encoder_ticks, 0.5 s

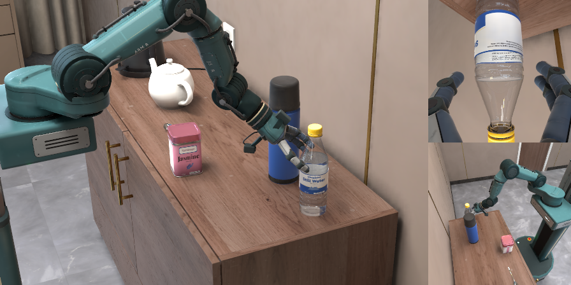R joints 57 -59 56 105 48 -33 -109, 597 -199 140, 62 -39 -68, 53 85 0, 83, tips 0 -49 122, 10 48 123, -10 48 123. Torso joints 776. Camera -95 -1437 899, 32 83 -45, 93 -38 -4
2702,1377,2682,3248,2599,1670,804,83,0,-49,122,10,48,123,-10,48,123,776

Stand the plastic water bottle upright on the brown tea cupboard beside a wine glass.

2686,1416,2739,3178,2578,1683,800,54,0,-37,122,10,33,123,-10,31,124,776
